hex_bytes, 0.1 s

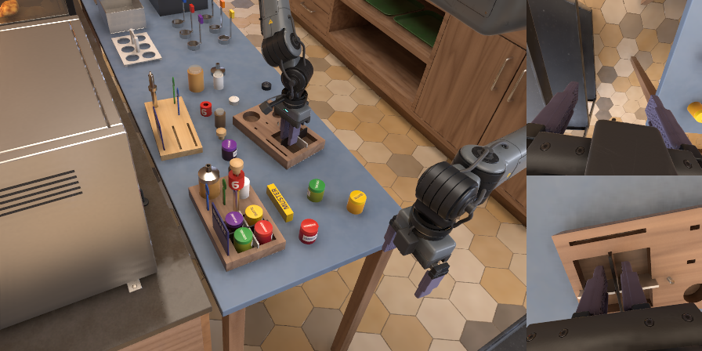R 115 803 950, -1 100 0, -65 -1 76, 22. L 299 672 440, 0 100 0, -38 0 92, 94. Base. Camera 851, 4 71 70, 100 -5 0

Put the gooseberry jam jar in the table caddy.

7FF8017D4800800800C41800800800800800800000800800800
